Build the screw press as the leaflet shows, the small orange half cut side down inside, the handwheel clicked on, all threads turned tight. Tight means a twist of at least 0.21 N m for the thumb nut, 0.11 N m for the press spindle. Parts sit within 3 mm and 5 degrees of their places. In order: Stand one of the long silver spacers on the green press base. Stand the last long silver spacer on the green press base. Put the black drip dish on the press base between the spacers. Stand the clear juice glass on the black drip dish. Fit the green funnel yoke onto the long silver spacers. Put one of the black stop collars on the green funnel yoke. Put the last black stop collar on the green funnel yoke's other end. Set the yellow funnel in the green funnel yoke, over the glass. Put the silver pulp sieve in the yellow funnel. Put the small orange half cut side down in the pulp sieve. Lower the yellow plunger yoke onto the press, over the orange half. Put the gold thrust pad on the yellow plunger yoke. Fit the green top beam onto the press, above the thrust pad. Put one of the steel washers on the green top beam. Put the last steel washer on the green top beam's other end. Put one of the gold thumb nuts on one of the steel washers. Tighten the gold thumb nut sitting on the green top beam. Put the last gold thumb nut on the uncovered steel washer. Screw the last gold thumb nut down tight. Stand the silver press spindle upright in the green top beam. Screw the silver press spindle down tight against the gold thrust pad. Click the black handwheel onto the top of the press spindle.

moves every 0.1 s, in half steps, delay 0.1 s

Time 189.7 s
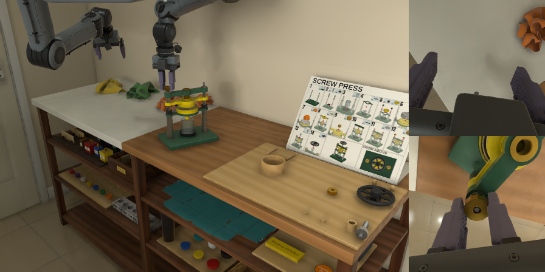C523 R466598606500600501588500453028e524503570 L400578668498583556600497507094e377550552

R500502500500602502500e500498502
R500502500500602502500e500502500
R500502500500602500500e498504500
R500502500500602502500e500504500
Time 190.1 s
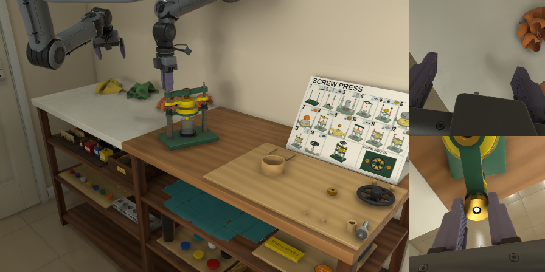C523 R466598606500600501530501404028e524503570 L400578668498583556600497507094e377550552

R500502500500602502500e500498502
R500502500500602500500e500500500
R500502500500600500500e498502500
R500502500500602502500e500504498
